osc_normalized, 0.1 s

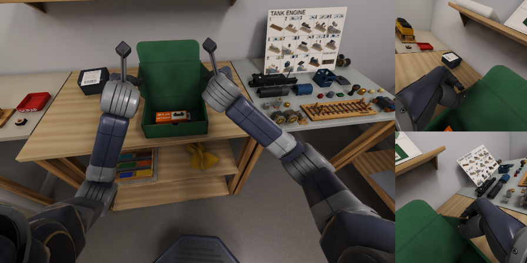R 629 1 994, 67 55 -50, 63 -77 -1, 0, tips 16 40 123, 17 52 125, 6 45 63, -10 42 56, -22 42 51. L 586 238 996, 83 -26 -50, -30 -95 0, 0, tips 17 -36 123, 17 -49 124, 6 -45 62, -10 -42 56, -22 -42 51. Base. Camera 110 5 1312, 64 4 -77, 6 -100 0

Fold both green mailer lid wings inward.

[-0.060, 0.014, -0.038, 0.000, -0.001, -0.035, 1.00, 0.002, -0.013, 0.000, 0.000, 0.013, 0.007, 0.000, 0.000, 0.000, 0.000, 0.000, 0.000, 0.000, 0.000, 0.000, -0.053, -0.027, -0.038, 0.000, -0.002, 0.027, 1.00, -0.003, 0.013, 0.006, -0.001, -0.010, 0.007, 0.000, 0.000, 0.000, 0.004, -0.013, -0.008, 0.000, 0.000, 0.000, 0.000, 0.000, 0.000]
